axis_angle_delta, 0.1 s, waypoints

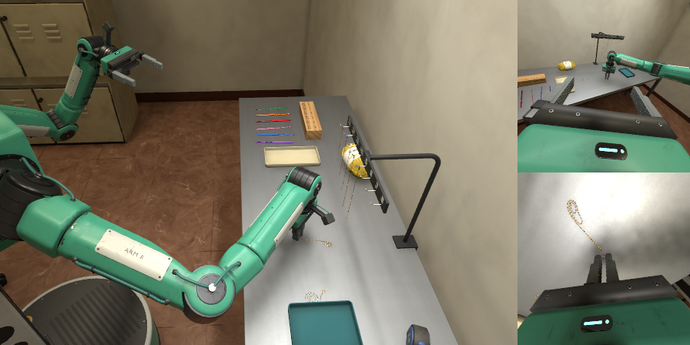R 601 -551 12, 1 0 -100, -99 -11 -1, 9. L 542 9 356, 22 -96 -17, -97 -22 -1, 110. Camera 12 -923 865, 56 50 -66, 67 -74 0

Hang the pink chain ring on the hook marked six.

right position: 0.0 0.0 1.0; rotation: 0.79 0.21 0.57 0.4; gripper: 0.6
left position: 0.1 -0.1 0.0
